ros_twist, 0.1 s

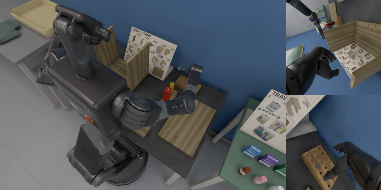R 662 -189 110, 6 -4 -100, 91 41 3, 96, tips 15 -12 123, 21 105 124, 4 106 125, -13 104 122, -28 99 105. L 330 401 364, 89 1 -45, 5 99 13, 34, tips 15 -22 125, 21 -71 126, 4 -71 126, -13 -72 122, -27 -73 110. Base. Camera -192 -423 1050, 44 36 -83, 63 -77 0

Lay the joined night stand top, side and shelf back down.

right_twist: {linear: {x: -0.098, y: 0.062, z: 0.099}, angular: {x: 0.00, y: 0.00, z: 0.38}}
right_gripper: {position: 0.082}
right_thumb: {thumb_x: 0.000, thumb_y: 0.025, thumb_z: 0.002}
right_index: {index_x: 0.000, index_y: -0.026, index_z: 0.002}
right_middle: {middle_x: 0.000, middle_y: -0.036, middle_z: 0.000}
right_ring: {ring_x: -0.001, ring_y: -0.015, ring_z: 0.007}
right_little: {little_x: 0.005, little_y: -0.032, little_z: 0.016}
left_twist: {linear: {x: 0.003, y: 0.003, z: -0.001}, angular: {x: 0.00, y: 0.00, z: 0.00}}
left_gripper: {position: 0.034}
left_thumb: {thumb_x: 0.000, thumb_y: 0.000, thumb_z: 0.000}
left_index: {index_x: 0.000, index_y: 0.000, index_z: 0.000}
left_middle: {middle_x: 0.000, middle_y: 0.000, middle_z: 0.000}
left_ring: {ring_x: 0.000, ring_y: 0.000, ring_z: 0.000}
left_little: {little_x: 0.000, little_y: 0.000, little_z: 0.000}
cmd_vel: {linear: {x: 0.000, y: 0.000}, angular: {z: 0.00}}
